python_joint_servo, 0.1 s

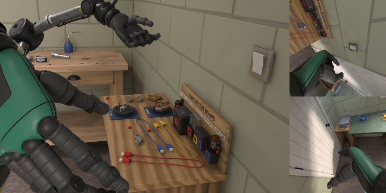R joints 34 123 26 116 -77 86 -46, 440 -319 444, 71 34 -62, 20 -94 -29, 96, tips 15 -12 123, 21 106 124, 4 106 125, -13 107 122, -28 104 102. L joints 21 122 25 110 -49 40 -38, 524 202 499, 60 -79 11, -53 -30 79, 14, tips 15 -26 125, 16 -67 126, 6 -43 74, -10 -40 66, -21 -39 60. Torso joints 179. Base. Camera 468 -577 598, 5 93 -36, 100 -4 3
right.servo_j([0.586, 2.152, 0.447, 2.025, -1.337, 1.499, -0.801])
right.gripper.move(0.096)
right.move_thumb(0.015, -0.012, 0.123)
right.move_index(0.021, 0.106, 0.124)
right.move_middle(0.004, 0.106, 0.125)
right.move_ring(-0.013, 0.107, 0.122)
right.move_little(-0.028, 0.104, 0.102)
left.servo_j([0.365, 2.126, 0.445, 1.923, -0.861, 0.699, -0.657])
left.gripper.move(0.014)
left.move_thumb(0.015, -0.026, 0.125)
left.move_index(0.016, -0.067, 0.126)
left.move_middle(0.006, -0.043, 0.074)
left.move_ring(-0.010, -0.040, 0.066)
left.move_little(-0.021, -0.039, 0.060)
torso.move(0.179)
base.move(0.000, 0.000, 0.000)

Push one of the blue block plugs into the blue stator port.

right.servo_j([0.584, 2.153, 0.448, 2.023, -1.337, 1.499, -0.801])
left.servo_j([0.381, 1.966, 0.354, 1.910, -0.622, 0.502, -0.506])
left.gripper.move(0.015)
left.move_index(0.015, -0.068, 0.126)
left.move_little(-0.021, -0.039, 0.059)
